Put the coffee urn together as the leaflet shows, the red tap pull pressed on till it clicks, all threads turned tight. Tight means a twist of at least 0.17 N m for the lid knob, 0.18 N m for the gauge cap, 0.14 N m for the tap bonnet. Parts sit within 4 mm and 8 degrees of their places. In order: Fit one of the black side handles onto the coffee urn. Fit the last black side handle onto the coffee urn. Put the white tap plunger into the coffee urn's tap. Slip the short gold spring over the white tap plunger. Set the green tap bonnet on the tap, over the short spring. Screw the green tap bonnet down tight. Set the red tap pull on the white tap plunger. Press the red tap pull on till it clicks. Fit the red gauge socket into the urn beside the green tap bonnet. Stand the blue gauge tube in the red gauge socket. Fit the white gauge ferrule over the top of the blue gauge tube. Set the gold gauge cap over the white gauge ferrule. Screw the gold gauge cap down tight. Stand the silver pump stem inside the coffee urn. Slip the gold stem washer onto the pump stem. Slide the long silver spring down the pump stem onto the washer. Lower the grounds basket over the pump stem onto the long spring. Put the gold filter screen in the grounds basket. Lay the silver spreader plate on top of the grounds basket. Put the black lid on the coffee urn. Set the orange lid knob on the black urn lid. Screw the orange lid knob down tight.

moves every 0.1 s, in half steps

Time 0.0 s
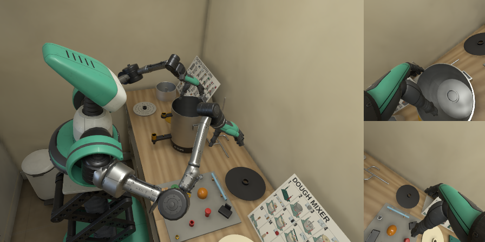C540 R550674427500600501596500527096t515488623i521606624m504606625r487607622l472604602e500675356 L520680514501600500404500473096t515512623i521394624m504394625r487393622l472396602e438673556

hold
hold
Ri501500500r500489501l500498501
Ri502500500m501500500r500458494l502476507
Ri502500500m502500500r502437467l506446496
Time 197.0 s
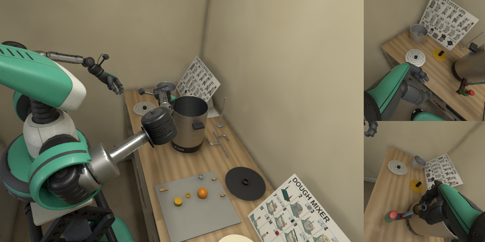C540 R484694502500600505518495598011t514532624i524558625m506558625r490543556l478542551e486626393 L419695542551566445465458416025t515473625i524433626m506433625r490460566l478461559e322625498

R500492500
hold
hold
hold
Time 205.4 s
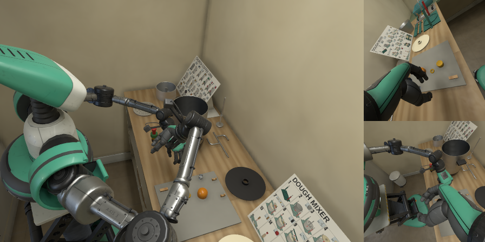C540 R481656400433571479511537592029t515525624i524569625m506569625r490540566l479539560e487633309 L499718444500600500439500579033t515477625i524429626m506429626r490460566l478461559e411674498

L475426598500492502500
L475424598500492500500
L475426598500490500500
L477424600500490502500
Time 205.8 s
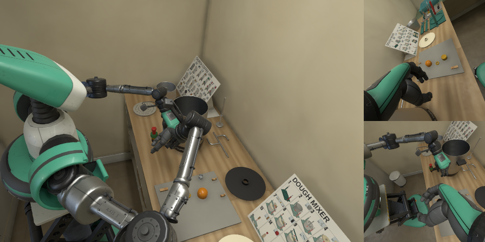C540 R481656400433571479511537592029t515525624i524569625m506569625r490540566l479539560e487633309 L494703464501600500434501575033t515477625i524429626m506429626r490460566l478461559e401668507

L477426600500490502500e466460530
Re498494498 L477426600500492502500e468460526
L477428600500490500500e468464522
L477432600500490500500
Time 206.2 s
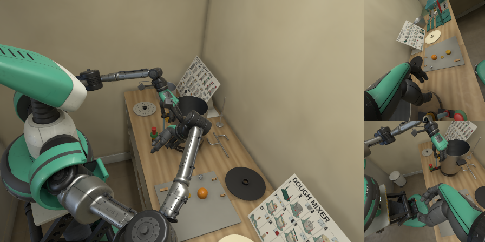C540 R481656400433571480511537592029t515525624i524569625m506569625r490540566l479539560e487632309 L490690482500600500430500571033t515477625i524429626m506429626r490460566l478461559e395660512

L475450598500488500500
L477472588500490502500
L486506558500492502500
L496532524
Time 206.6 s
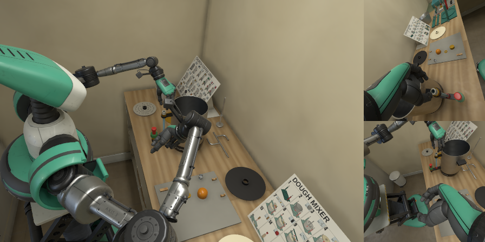C540 R481656400433571479511537592029t515525624i524569625m506569625r490540566l479539560e487632309 L486685499500600499425500566033t515477625i524429626m506429626r490460566l478461559e390657514

L500534502
hold
hold
hold
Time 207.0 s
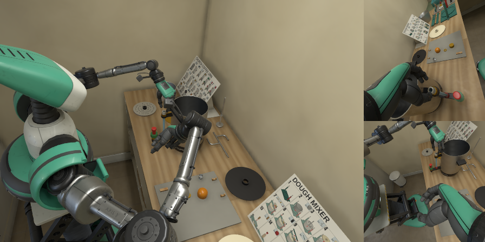C540 R481656400433571479511537592029t515525624i524569625m506569625r490540566l479539560e487632309 L486688499500600500425500566033t515477625i524429626m506429626r490460566l478461559e389659514

L494508506t500496500i500504500m500503500
L492520512t500494500i500506500m500505500
L492530510500500498500t500494500i500507500m500505500
L496532504t500494500i500507500m500506500
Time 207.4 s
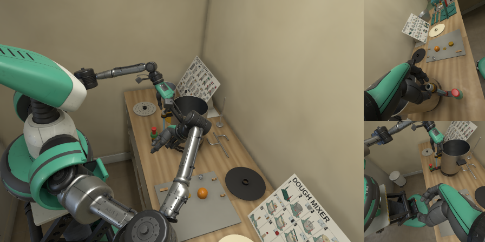C540 R481656400433571479511537592029t515525624i524569625m506569625r490540566l479539560e487632309 L485691501500600500425500566023t515472625i524435626m506433626r490460566l478461559e388660514

L498522500t500495500i500507500m500505500
L500510500t499494500i500507500m500506500
Lt499494499i500501499m500506499
Lt500499500m500506500
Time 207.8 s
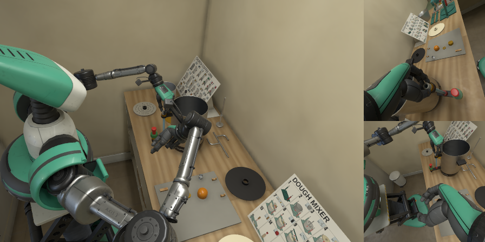C540 R481656400433571479511537592029t515525624i524569625m506569625r490540566l479539560e487632309 L485694501501600500425501566013t515468625i524439626m506440626r490460566l478461559e387661514

Lt500495498i499506498m500501499
Lt501490497i499509498m500503498r500499498l501499499
Lt501488496i499509498m500504497r500500497l501499497
L500500500t501489497r500500497
